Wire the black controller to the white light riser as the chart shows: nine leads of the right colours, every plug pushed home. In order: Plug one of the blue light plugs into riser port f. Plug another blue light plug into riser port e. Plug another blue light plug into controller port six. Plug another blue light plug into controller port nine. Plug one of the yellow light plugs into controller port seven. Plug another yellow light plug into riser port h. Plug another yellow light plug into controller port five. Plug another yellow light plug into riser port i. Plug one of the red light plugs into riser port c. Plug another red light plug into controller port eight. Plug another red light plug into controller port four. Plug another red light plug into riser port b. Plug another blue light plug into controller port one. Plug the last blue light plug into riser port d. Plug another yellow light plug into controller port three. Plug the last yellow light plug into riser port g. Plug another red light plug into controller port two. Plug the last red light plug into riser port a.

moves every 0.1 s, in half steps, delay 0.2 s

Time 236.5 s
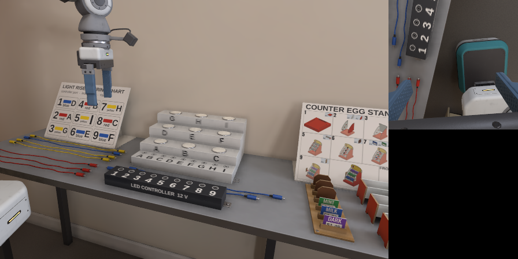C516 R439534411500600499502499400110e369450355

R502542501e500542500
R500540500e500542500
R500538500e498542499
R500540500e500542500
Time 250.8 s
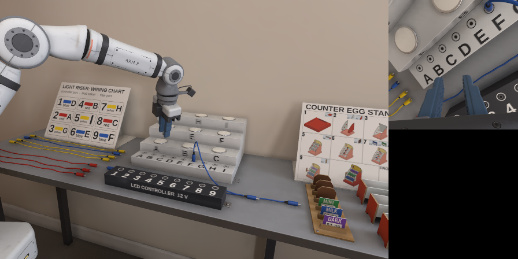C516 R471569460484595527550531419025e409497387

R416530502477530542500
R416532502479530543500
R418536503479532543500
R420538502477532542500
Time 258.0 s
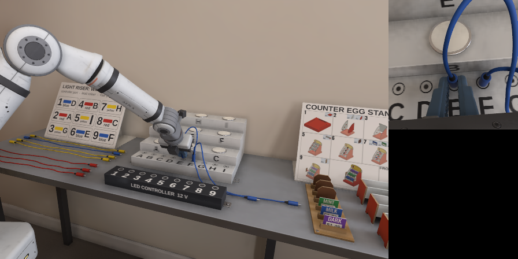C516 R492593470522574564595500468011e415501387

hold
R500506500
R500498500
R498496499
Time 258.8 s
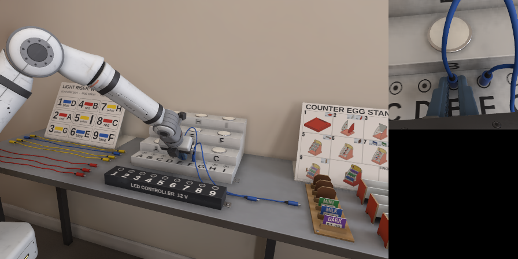C516 R492594470522574563595500467011e415501387

hold
hold
hold
R500496496
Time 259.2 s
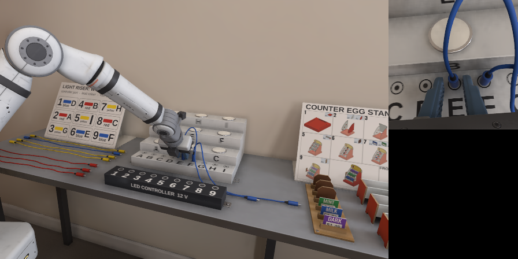C516 R492594470522574563595500467024e415501387

R497490488
R493472482
R491450476
R494428480498498499500
R498412486495496498500
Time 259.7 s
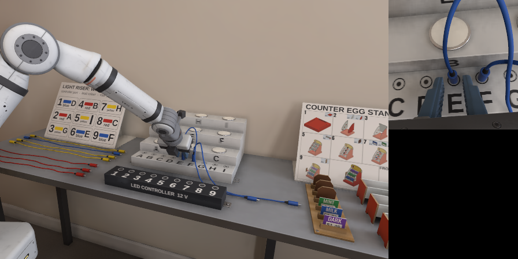C516 R491590467522574564595500467024e411497384

R503414488487490494500
R511428485476484489500
R524450476467478485500
R534470469462472483500
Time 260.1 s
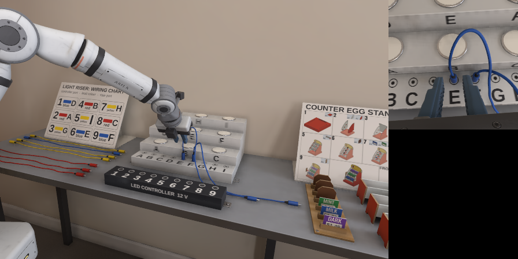C516 R491572463521578560596495473024e406493380

R542486460458470481500
R551496455458472481500
R555502450458472481500
R559508447457470483500
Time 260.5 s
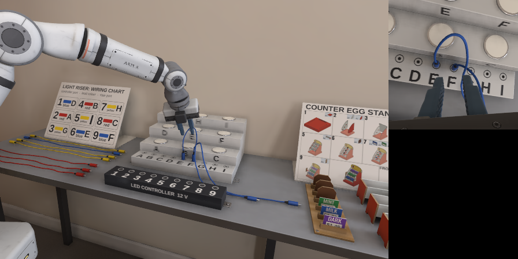C516 R499566456521589539598478497024e411497383

R560512448457470483500
R563516447458470481500
R563520447458470481500
R565522448458470481500
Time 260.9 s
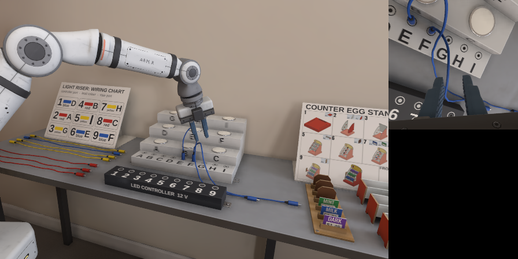C516 R512568445527595516592470527024e419503386

R565524448458470481500
R565526448459470479500
R563528452459470479500
R560530454458470481500
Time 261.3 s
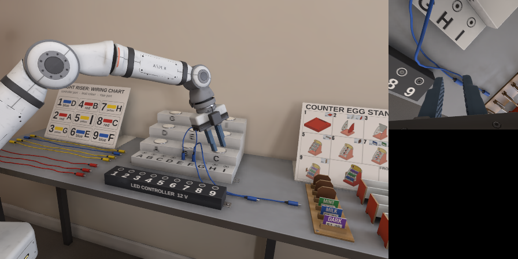C516 R526573433538592493578472556024e425509389

R556530457458470481500
R550532461458470481500
R542536470461470480500
R531544479464472482500
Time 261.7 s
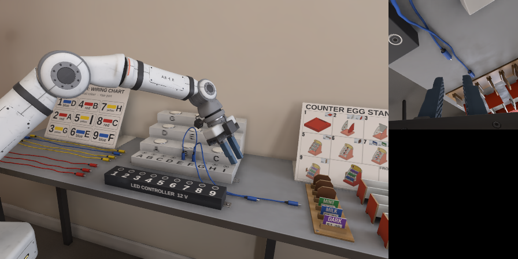C516 R538579423553581476560483578024e429513390

R519552487471480487500
R510562493482488492500
R503556499491494496500
R500538500
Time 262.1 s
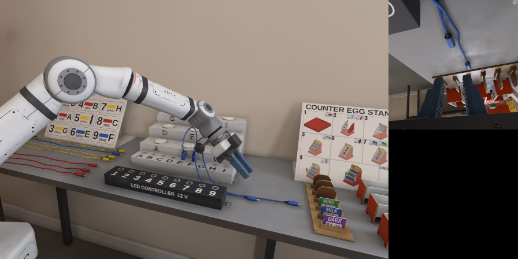C516 R544589418566568469544499590024e431517392

R499520502
R500508500
hold
hold
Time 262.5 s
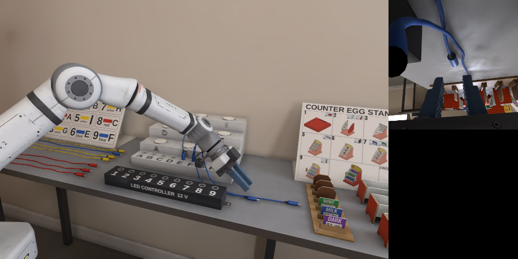C516 R545596418567567468542500591024e432519393

R500500500500500500497
R505508498
R511516494502500501500
R516524489
R516530489
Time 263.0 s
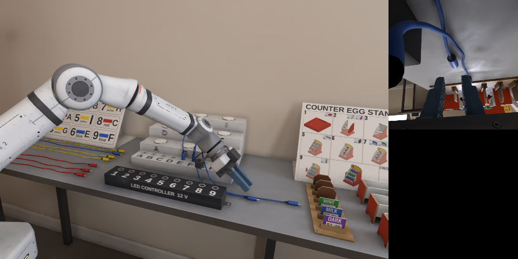C516 R546598418567567468542500591021e433520393

R511526496
R503518497
R498510495501502498500
R497506492
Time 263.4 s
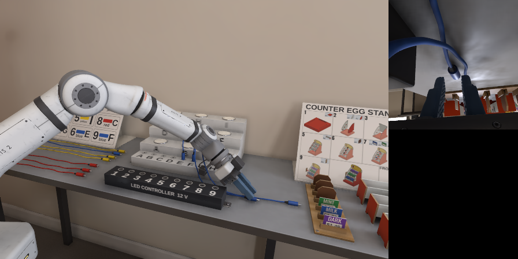C516 R548603416567567469542500591021e436523393

R498506495500500500500
R499508497
R500508500
hold
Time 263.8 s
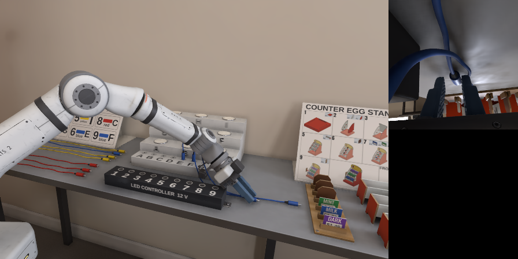C516 R548604415567567468543499590021e436523393

R499502502500500500479
hold
hold
hold
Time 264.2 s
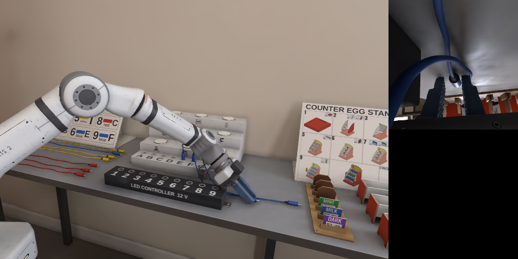C516 R548605415567567468543499590021e436523393

hold
hold
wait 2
R500492500502500501500
R498480499504502502500
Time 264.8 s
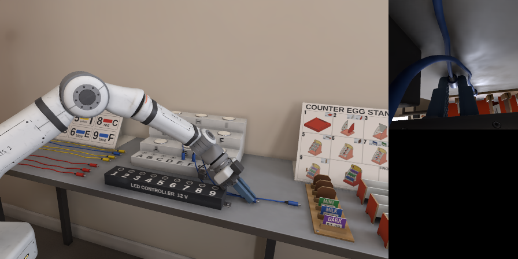C516 R548605415567567468543500590012e436523393

R490458498509506504500
R480442495516512507500
R467436492527518512500
R457440489535524516500
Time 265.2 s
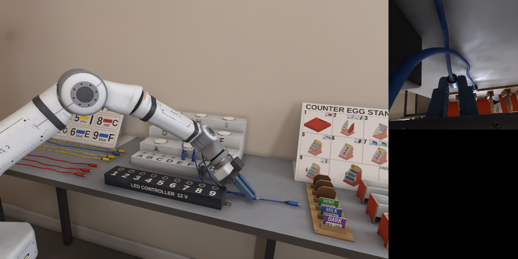C516 R546599415565570469546496589012e434519391

R450444489538528517500
R445448491539530520500
R441454491539528520500
R438460492540528518500
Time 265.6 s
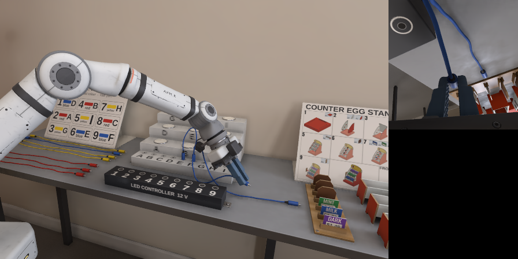C516 R537586413552583478563480576012e427508384

R437466494540530518500
R437472498539528520500
R437480503539528520500
R438484505540530518500
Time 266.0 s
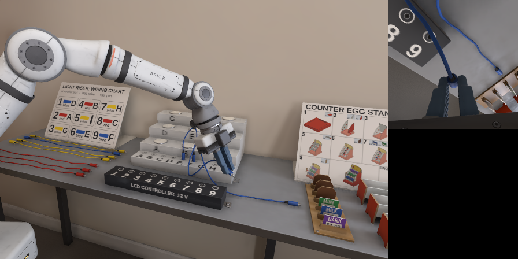C516 R522578412536593497581470550012e419499377

R440492511540530518500
R442498516540528518500
R445504521540528518500
R446508524540528518500
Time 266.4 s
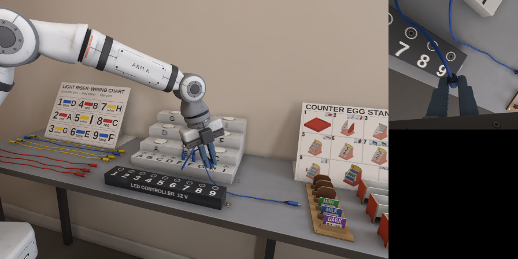C516 R509576414526595519593470521012e411493370

R449516525540528518500
R453520527540528518500
R456522531540528518500
R458526530540526518500
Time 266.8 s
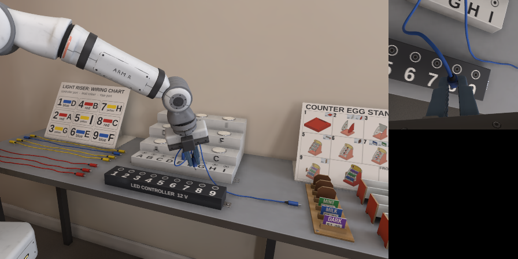C516 R499578419521590539598478496012e405490367

R464528526537524516500
R472528523531522514500
R479524517522516510500
R487520510513508506500
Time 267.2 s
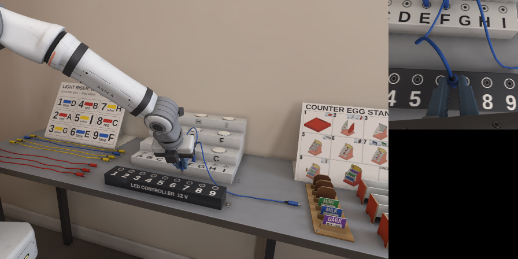C516 R491584425521579558596495473012e404489365

R494510504
hold
R499500502500500500500
hold
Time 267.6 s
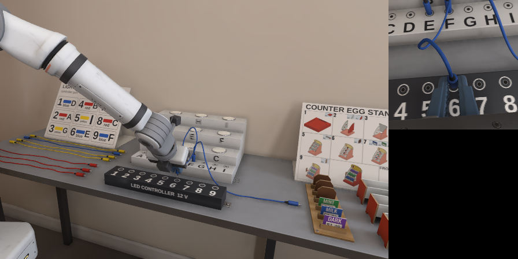C516 R489587427521574564595501468012e405489366

hold
R499508502
R498516504
R498520504
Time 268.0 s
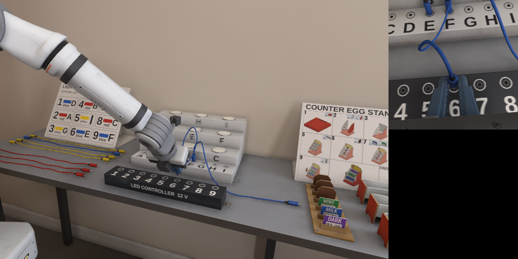C516 R489588428521574564595501468012e405489366

R499516502
R500516500
R500518500
R500520500
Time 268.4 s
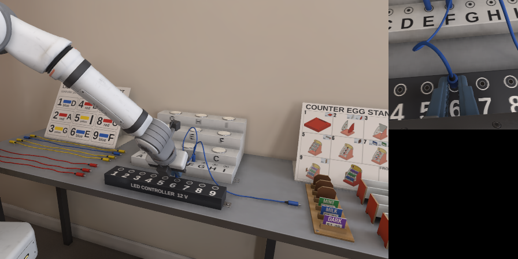C516 R489592428521574564595501468012e407490367

R500526500
hold
hold
R498504499
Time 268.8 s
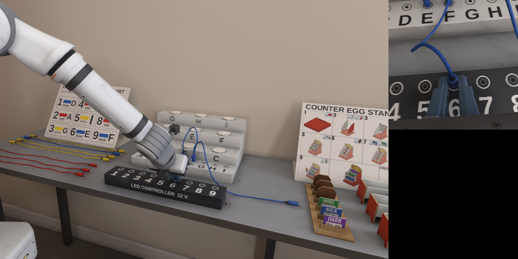C516 R489594428522573564595500468012e409491367

R498498499
hold
R498496499
hold
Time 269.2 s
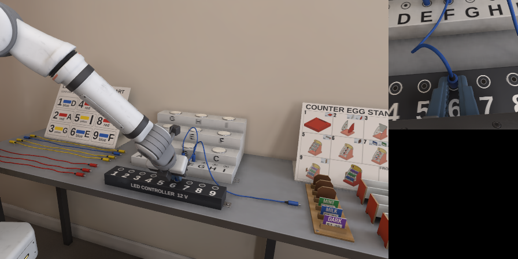C516 R489594428522574564595500467012e408491367

hold
R498496499500500500513
hold
hold
hold
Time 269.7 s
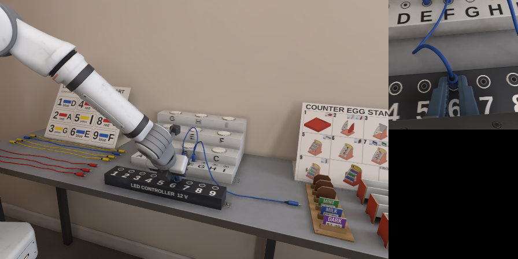C516 R489594428522574563595500467016e408491367

hold
hold
R499496497
R498490490
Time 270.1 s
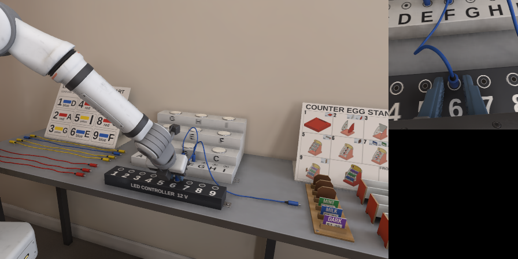C516 R488594428522574563595500467025e408491367

R495474482
R491452476
R490426478
R495402487
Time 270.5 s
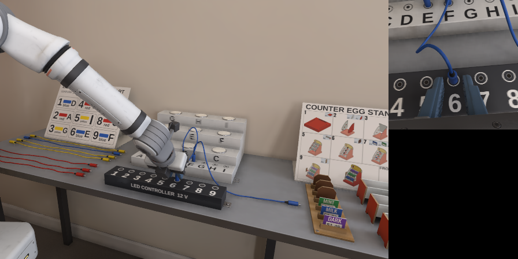C516 R487588425522574564595501467025e404489365

R501396494495496498500
R506406496487492494500
R517424497479484488500
R528446495469478482500
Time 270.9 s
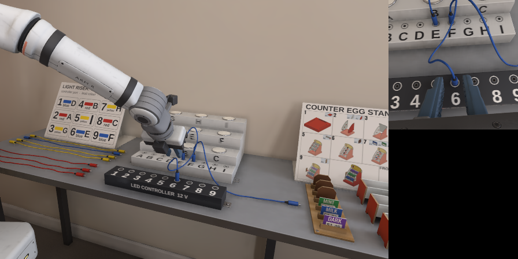C516 R487567423521576561595497470025e394485361

R543468493461474478500
R554480491459472479500
R566490490457472479500
R572496491458472477500
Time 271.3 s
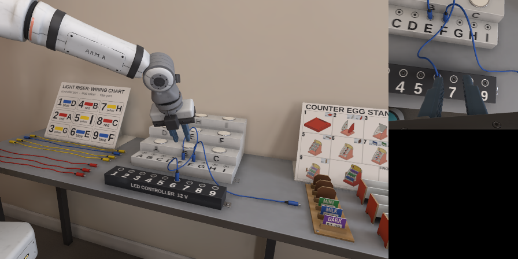C516 R496559421523587543597478492025e397486364

R577500490458470477500
R581506490458470477500
R586512490458472477500
R587514491459472475500
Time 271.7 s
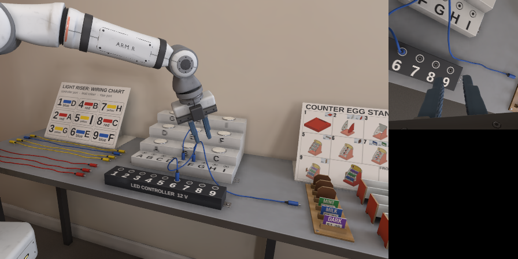C516 R512559418531593520591465523025e409492371

R592518491459472475500
R592522491458472477500
R594526491458472477500
R594528491459470475500
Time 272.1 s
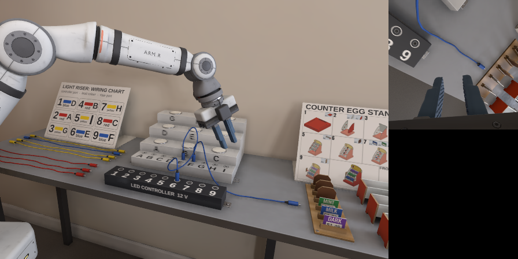C516 R532563416544590499577463552025e421502378

R591534492459470475500
R590540494459470475500
R588546493458472477500
R586552495458472477500
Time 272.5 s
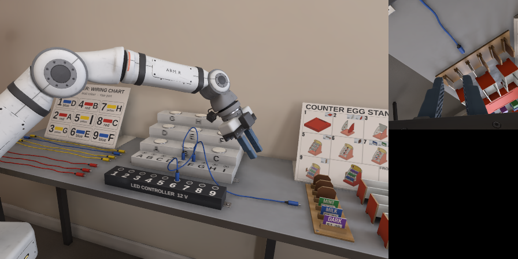C516 R552569414560578484556472578025e432513384

R579560496460472476500
R571568497462472477500
R558572497467476481500
R542574499477482488500
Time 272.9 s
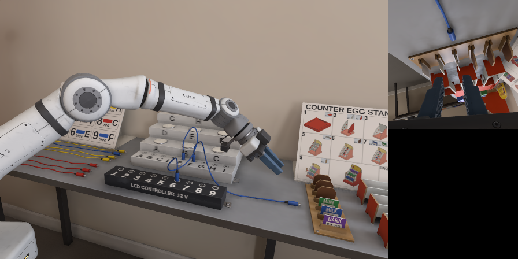C516 R569582413576561477536491593025e442527388

R524562500488490492500
R512544499495496496500
R504524500
R501510498
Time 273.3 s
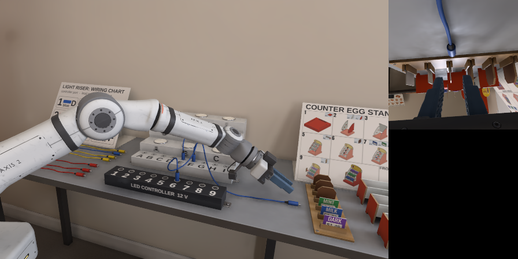C516 R575595413581553477527500596025e446536390

hold
hold
hold
R507510499
R514520498
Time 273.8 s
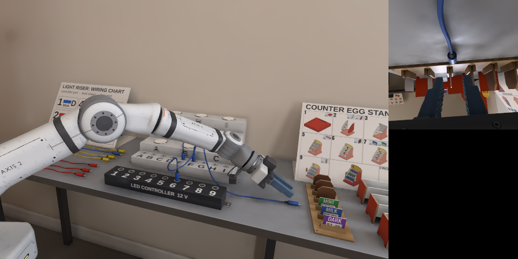C516 R575596413582553477527500596025e447536390

R518532495498502499500
R515532496
R509530500
R503520499
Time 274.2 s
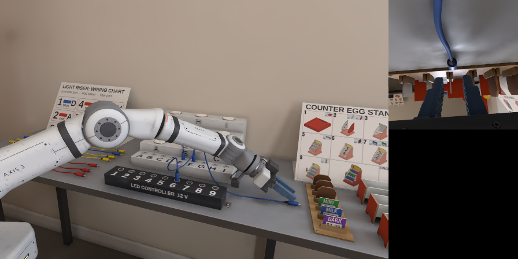C516 R579602412581553476528500596025e450543390

R500508500
hold
hold
R499500502500500500475
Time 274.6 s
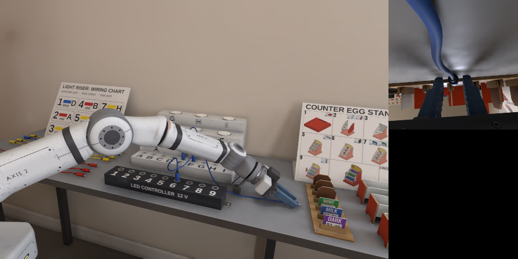C516 R579605412582553476528501596025e450544390

hold
hold
hold
hold
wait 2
